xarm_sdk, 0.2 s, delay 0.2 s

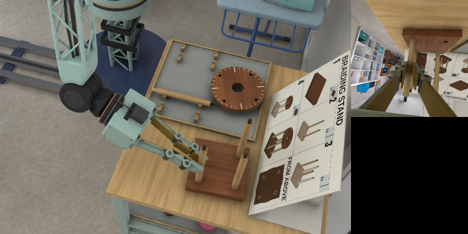R 803 542 120, 11 92 -37, -99 12 0, 16. Camera 1318 610 1092, -54 -14 -83, -29 96 3
arm.set_servo_cartesian([803.0, 541.7, 120.4, 180.0, 68.5, -97.0])
arm.set_gripper_position(80)

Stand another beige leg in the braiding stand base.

arm.set_servo_cartesian([802.9, 541.8, 117.5, 180.5, 68.0, -96.7])
arm.set_gripper_position(153)
